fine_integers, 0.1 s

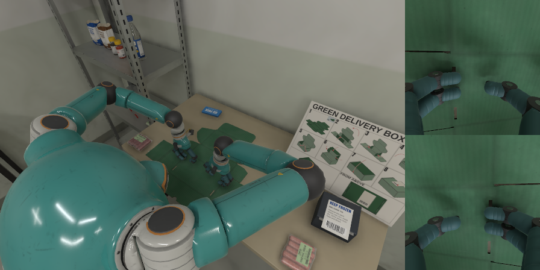R 402 -58 793, 0 18 -98, 1 -98 -18, 30, tips 0 -24 130, 12 23 131, -12 23 131. L 404 111 793, 0 -17 -99, -1 -99 17, 30, tips 0 24 129, 12 -23 131, -12 -23 131. Base. Camera -14 -390 1573, 53 49 -70, 63 -78 -7
40157,-5790,79278,-29623,-91,-16,3038,0,-2426,12957,1152,2321,13090,-1152,2322,13090,40425,11066,79311,29731,-92,-49,2996,0,2434,12935,1152,-2272,13061,-1152,-2272,13061,0,0,0

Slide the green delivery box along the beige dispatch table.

40152,-5800,77980,-29622,-91,-47,3022,0,-2448,12939,1152,2312,13098,-1151,2312,13098,40449,11109,78122,29734,-90,-31,2977,0,2412,12924,1152,-2260,13069,-1152,-2260,13069,0,7,0
